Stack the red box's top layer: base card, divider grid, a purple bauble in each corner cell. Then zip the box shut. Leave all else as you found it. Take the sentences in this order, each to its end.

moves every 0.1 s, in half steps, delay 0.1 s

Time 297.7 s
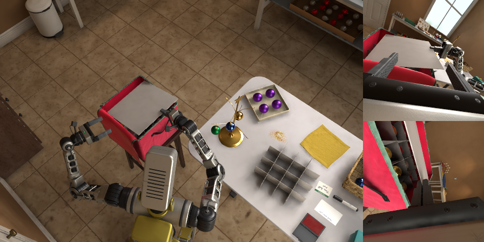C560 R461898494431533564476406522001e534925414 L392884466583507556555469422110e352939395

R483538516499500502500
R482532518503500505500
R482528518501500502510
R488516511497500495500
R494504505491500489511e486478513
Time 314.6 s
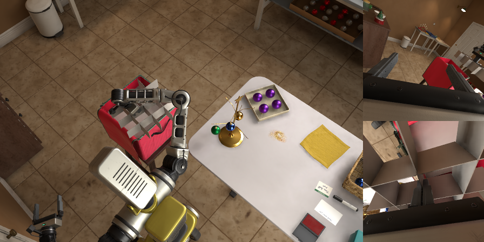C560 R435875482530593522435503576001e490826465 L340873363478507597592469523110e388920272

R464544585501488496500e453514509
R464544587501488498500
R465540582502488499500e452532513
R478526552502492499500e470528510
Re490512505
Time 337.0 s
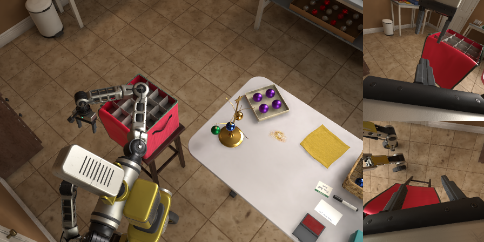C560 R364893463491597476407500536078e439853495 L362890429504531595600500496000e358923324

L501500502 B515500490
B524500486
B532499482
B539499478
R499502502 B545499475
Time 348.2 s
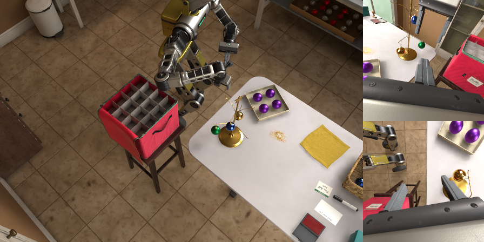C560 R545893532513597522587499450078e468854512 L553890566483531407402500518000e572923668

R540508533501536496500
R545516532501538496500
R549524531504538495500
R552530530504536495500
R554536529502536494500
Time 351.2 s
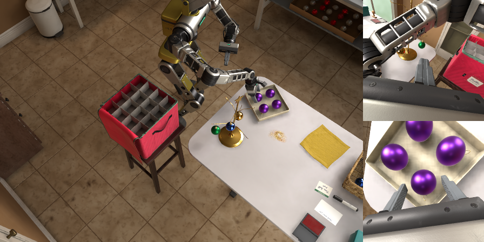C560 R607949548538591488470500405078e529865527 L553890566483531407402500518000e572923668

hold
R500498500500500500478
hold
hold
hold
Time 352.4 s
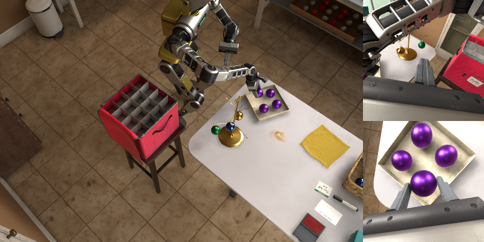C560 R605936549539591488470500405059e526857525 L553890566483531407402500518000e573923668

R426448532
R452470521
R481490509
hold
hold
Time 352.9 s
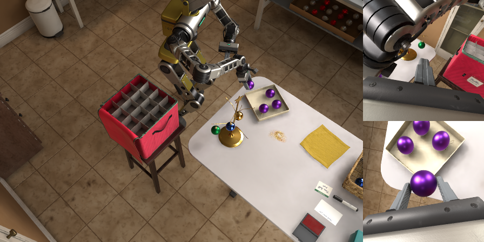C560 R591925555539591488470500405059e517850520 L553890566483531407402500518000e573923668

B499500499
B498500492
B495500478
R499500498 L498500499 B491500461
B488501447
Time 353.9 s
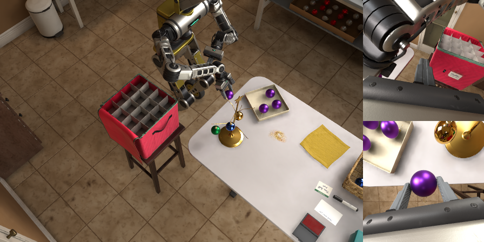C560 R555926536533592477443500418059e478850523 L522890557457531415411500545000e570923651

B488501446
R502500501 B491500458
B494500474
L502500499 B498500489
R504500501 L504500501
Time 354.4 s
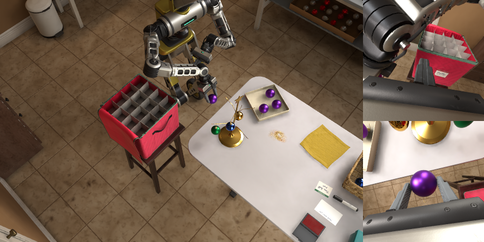C560 R534925531529591472431500428059e452850531 L504890556444531423419500559000e565923641

hold
hold
hold
hold
R494496498
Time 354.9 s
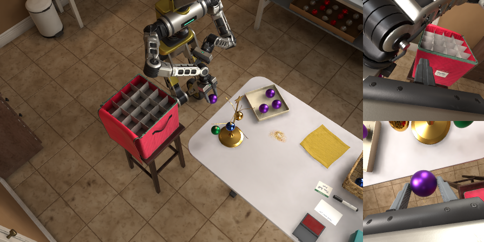C560 R535925531529592472431500428059e452850531 L504890556444531423419500559000e566923641

R467474486504506501500
R435452472507514504500
R420442462509516505500
R418444459509516505500
R417450455509518505500
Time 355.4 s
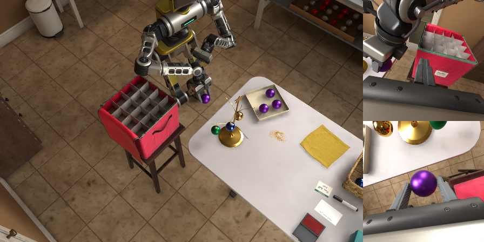C560 R521916525525593474425502434059e440848532 L504890557444531423419500559000e566923641

R416456452509518505500e425494520
R416460446509516505500
R416462444509516505500
R416464444509518505500
R416464444509518505500
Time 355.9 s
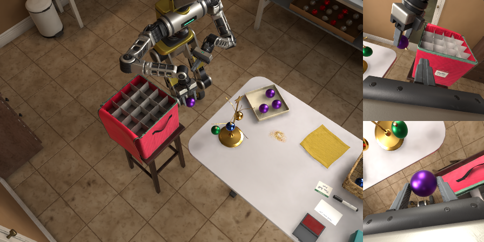C560 R499904511518596479415504447059e420848537 L504890556444531423419500559000e566923641

R414468445509518505500
R413470447509518505500
R411476449510518507500e473506515
R408482450510518507500e477502514
R406486451508520507500
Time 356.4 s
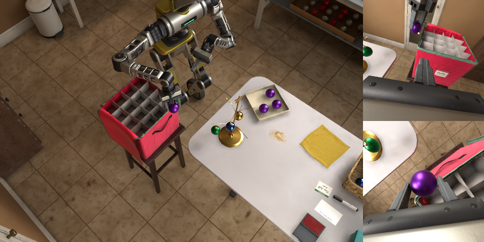C560 R476897497510598486408504462059e410851541 L504890557444531423419500559000e566924641

R403490455509520505500
R403494455511520505500
R403498455511520505500
R405502453508518507500
R406504451508518507500
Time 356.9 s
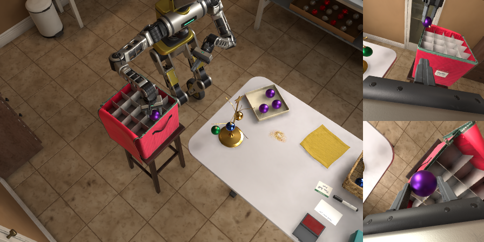C560 R450895484504600494402503479059e405853544 L504890556444531423419500559000e566924641

R409506448508518507500
R417508450507516504500e525486485
R447506468503510503500
hold
R501500498499500502500
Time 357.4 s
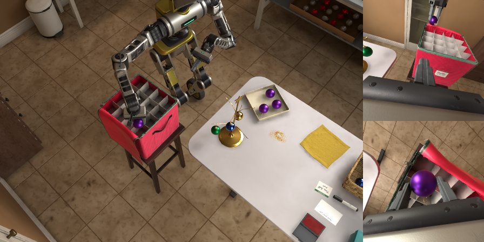C560 R431896473501600500400501492059e409852542 L504890556444531423419500559000e566924641

hold
hold
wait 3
R502500499
hold
hold
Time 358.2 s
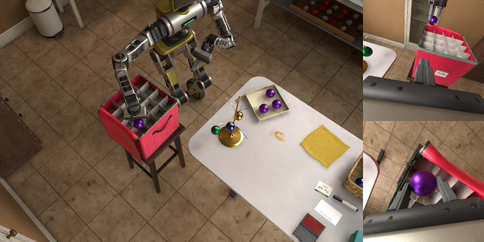C560 R431896473500600500400500492059e409852541 L504890556444531423419500559000e566924641

hold
R501534498
R501564496
R501570496
R501554496
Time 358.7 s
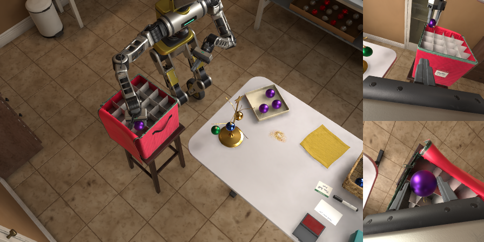C560 R432903473500600500400500492059e409854541 L504890557444531423419500559000e566924641

R501540498
R500534500
R500532500
R500530500500500500504
R500518500
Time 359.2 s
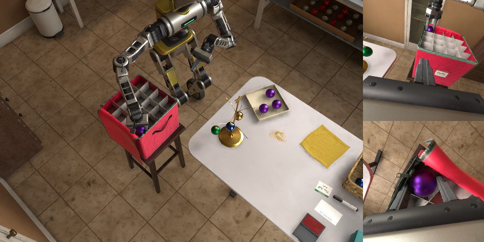C560 R432914472500600500400500492059e409857541 L504890556444531423419500559000e566924641

hold
hold
hold
hold
R500464500 L516500530
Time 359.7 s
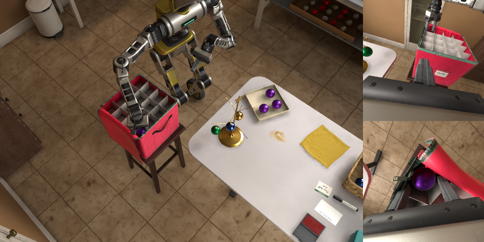C560 R432917472500600500400500492063e409857541 L504890556444531423419500559000e566924641

R503428503 L530500561
R519416512496496499500 L538500576
R537432523494492498500 L534500568
R561464541490490497500 L520502544
R582488554487486496500
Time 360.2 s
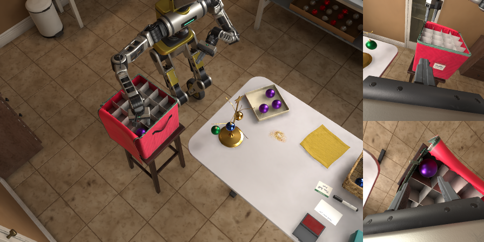C560 R437901476501600497401501488063e407854542 L512890571444531423419500559000e572925652

R591500560487484494500e476508516
R593500561487482494505e483498514
R593500561485482494500e492500506
R593500561485484494500
R593502561487484494500
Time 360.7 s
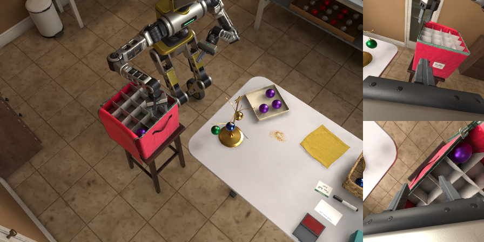C560 R461900492507598484404502473068e402856546 L512890572444531423419500559000e573925654

R594500561487482494507
R594502561487482494500
R594504561487484494503e530478482
R593510561487484494500e537474480
R591518560487482494500e546472478
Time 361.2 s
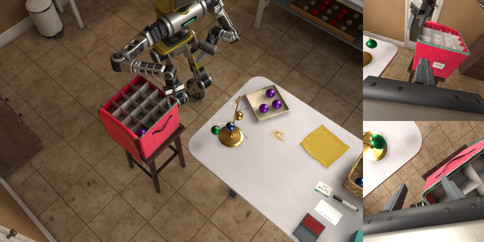C560 R486901508515595473409502459078e407853543 L512890572444531423419500559000e573925654

R589528560487484494500e555478475
R587534557485484494500
R585544557487484494500
R576546552489486495500
R547530533493492496500
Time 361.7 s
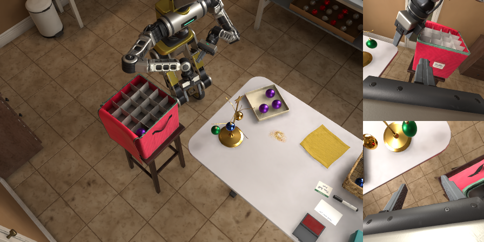C560 R509910524523590464416500446078e423847536 L512890572444531423419500559000e573925654

R517510511
hold
hold
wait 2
R498500499
R498498499
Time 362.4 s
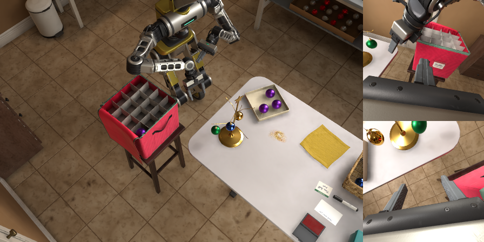C560 R513912527526589463417500444078e429848534 L512890572444531423419500559000e573925654

hold
hold
hold
B501500504
B502500514
B504500528
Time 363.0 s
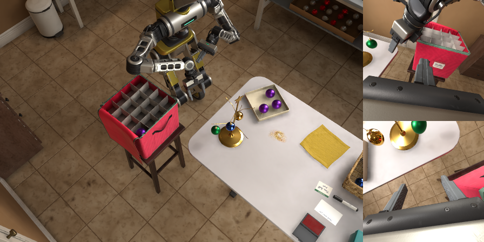C560 R513912527526589463417500444078e430848534 L512890572444531423419500558000e573925654

R502500501499498502500 L502500501 B506500542
B509500555
L502500501 B510501565
R502502499 L502500501 B511501571
R502500501 B511501574
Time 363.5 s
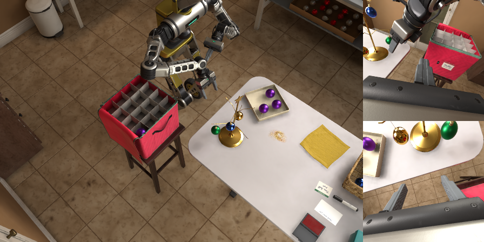C560 R535912530531589468428500430078e452847524 L527890575458531415410500544000e573925667

B511501574
B511501570
B510500563
B508500554
B506500542
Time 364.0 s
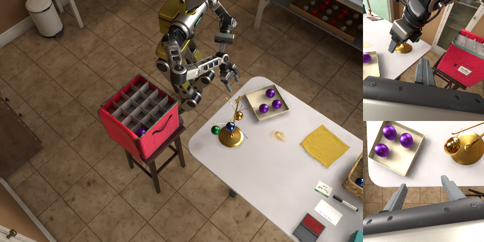C560 R569912544538589477449499414078e490847516 L549890586481531407402500520000e570925686

R498500499 B504500528
B502500514
R497500497 L499500498
hold
hold
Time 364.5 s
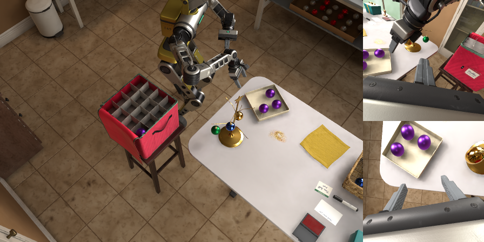C560 R579912551540589480457500410078e503847516 L556890590490531405401500510000e567925692

hold
R528520481
R555542462
R569554451
R568552453
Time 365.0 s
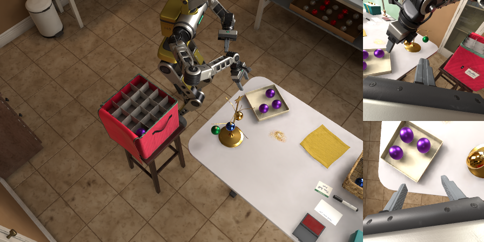C560 R584916547540589480457500410078e506849516 L555890590490531405401500511000e567925692

R568550453e542518512
R568550453e545520516
R570550454e547526518
R565548457e544528519
R541530473
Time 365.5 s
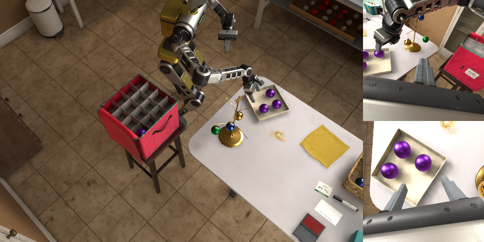C560 R602929535540589480457500410078e518856520 L555890590490531405401500510000e567925692

hold
hold
hold
hold
hold
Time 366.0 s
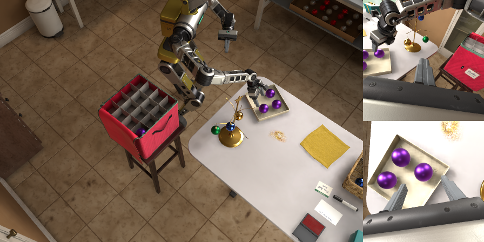C560 R608933531541589480457500410078e521858522 L555890590490531405401500511000e567926692

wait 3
R510528495
R522556490
R529566488
R526556489
R519544491
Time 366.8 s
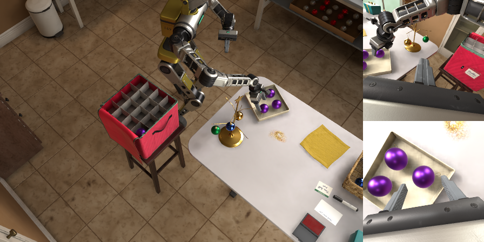C560 R612944529540589480457500410078e526863524 L556890590490531405401500510000e567926692

R514530494
R507514498
R502504501
hold
R501500498500500500478
hold
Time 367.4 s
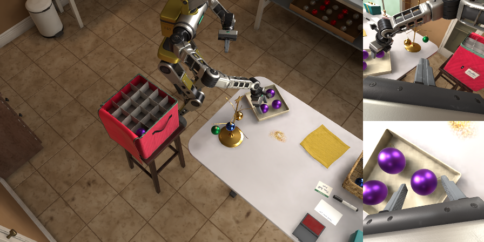C560 R615949528541589480457500410078e529868526 L555890590490531405401500511000e567926692

R500500500
hold
hold
hold
R496452501
R486408504501502502500e474448482
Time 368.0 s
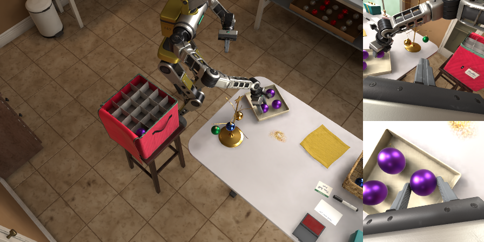C560 R615949528541589480457500410059e529868526 L556890590490531405401500511000e567926692

R460398515507504506500e461436476 Le499498502
R430418525509508513500
R411432532511510518500
R406434535511512518500
R402440536513512519500
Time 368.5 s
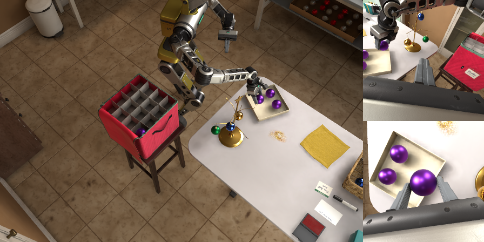C560 R602927533533593484453501412059e518855520 L556890590490531405401500511000e567925692

R402440536513512520500
R402440536513512520500e447470488
R403438538513512520500
R401438538513512520500
R401438538513512520500
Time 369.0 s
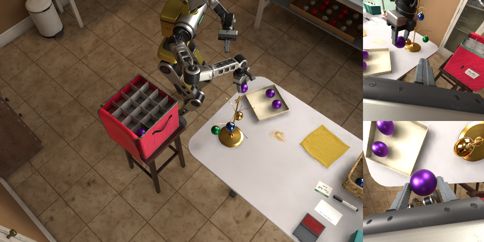C560 R576911542516598491443502418059e503847516 L556890590490531405401500511000e567925692

R401438538513512520500
R409442533511512518500
R441464522507508512500
hold
R498500501
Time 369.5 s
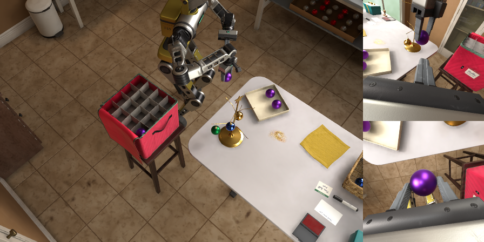C560 R553896550501600500435501424059e491845514 L555890590490531405401500511000e567925692

hold
B500500499
B500500494
B500500484
B500500471
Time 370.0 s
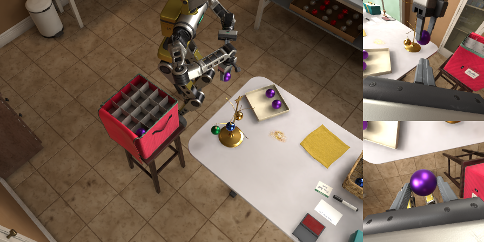C560 R552896550500600500435500424059e490845514 L555890590489531406401500511000e568925691

B500500460
R498500499 B500500449
L498500499 B500500441
B500500433
B500500427
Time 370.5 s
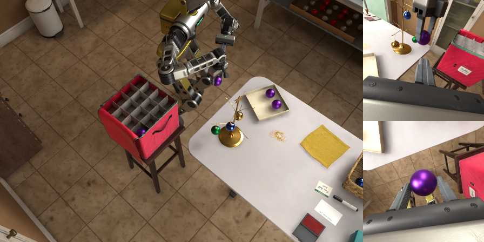C560 R537896542500600500424500435059e470845516 L546890580475531408404500527000e574925679

R498500499 B500500423
B500500421
B500500421
L500500500 B500500422
B500500426
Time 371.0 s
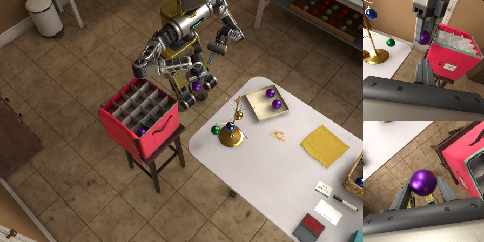C560 R507896533500600500409500459059e435846527 L527890568450531419415500553000e581925654

B500500432
B500500439
B500500447
B500500457
R502500499 B500500468
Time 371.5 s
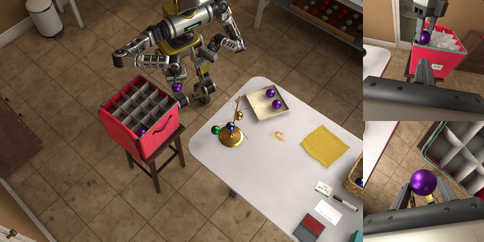C560 R480896533500600500402500482059e409846544 L508890562432531433430500571000e582925632

B500500480
L502500501
R502500501
hold
hold
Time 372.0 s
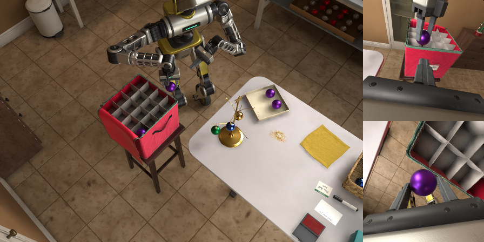C560 R474896534500600500401500489059e403845550 L503890561428531438435500576000e581925627

hold
R489500467500502500500
R478500435
R472500419500504500500
R474500426500504500500
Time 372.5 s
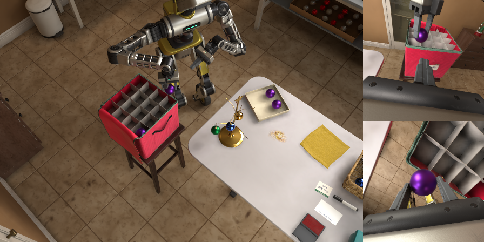C560 R472896527500600500401500490059e403846550 L503890561428531438435500576000e581925627

R483498453
hold
hold
hold
hold
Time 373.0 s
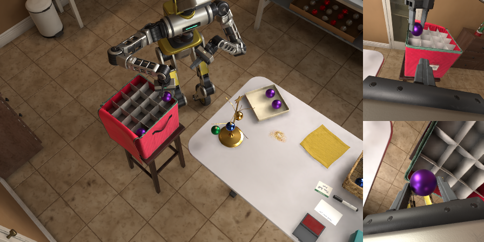C560 R468896517500600500400500491059e404847549 L503890561428531438435500576000e581925627

hold
R502500499
hold
hold
hold
R504532501
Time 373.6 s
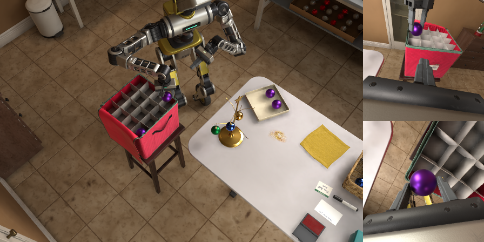C560 R468896517500600500400500492059e404847549 L503890561428531438435500576000e581925627

R506562502
R506566502
R504552501
R502540501e501504498
R500530500
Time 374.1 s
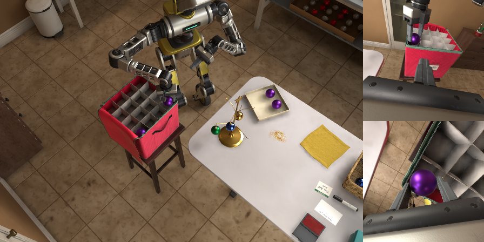C560 R469910517500600500400500491059e404851548 L503890561428531438435500576000e581925627

R502516499
R503510497
R503512497
R502518499
R500524500
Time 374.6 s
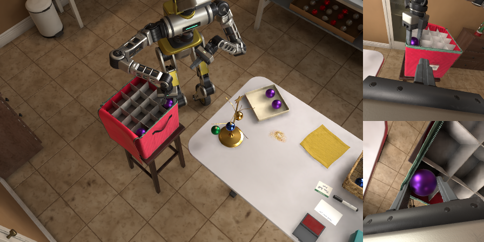C560 R470914516500600500400500491059e405851547 L503890561428531438435500576000e581925627

R499524502500500500504
R499514502
R500504500
hold
hold
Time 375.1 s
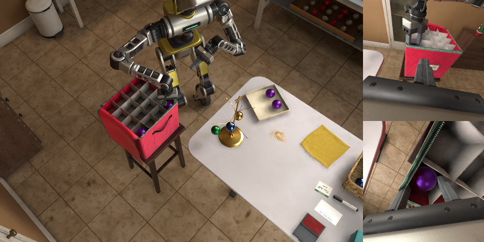C560 R470918516500600500400500491063e405853546 L503890561428531438435500576000e581925627

hold
R500466500 L537512488509486498510
R500432500 L574526476517474499513
R500414500 L593532475521468498500
R500422500 L594532478521468498506
R500452500 L597530483521468498500
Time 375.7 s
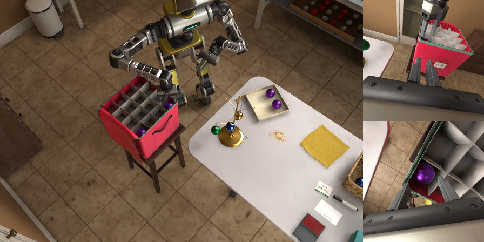C560 R470907517500600500400500492063e405850548 L515895557438538431424494565013e585925631

R502482501 L599530490520466497507
R500498500 L597530497520466497500
L595530503521468498506
L593530509521468498500
L590532512521468498507
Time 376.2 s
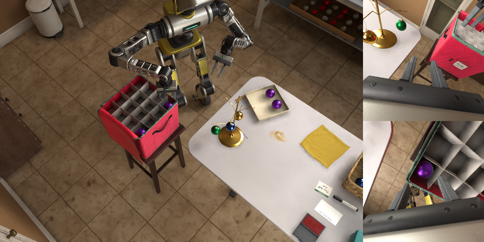C560 R470900517500600500400500491063e405848548 L541903555461553425409485538032e593922641

L587530515520468496500
L587530517522468496507
L589532516521468498500
L594534515521466498506e513490525
L597534512521466498500
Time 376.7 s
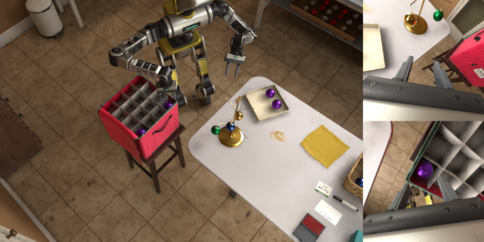C560 R470900517500600500400500491063e405848548 L565911559483568428402483506046e599918649

L597534510521468498507
L599534504520468496500
L599536502520468496506
L599536498521468498500
L599538498521468498506
